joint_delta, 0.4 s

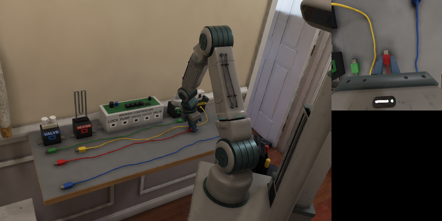R joints 54 32 -7 121 -31 27 106, 229 -413 16, -23 -20 -95, -67 74 0, 19. Torso joints 520. Base. Camera 186 769 779, 14 -85 -50, -97 -21 10

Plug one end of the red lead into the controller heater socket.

R511458518510496516444481 B500500500
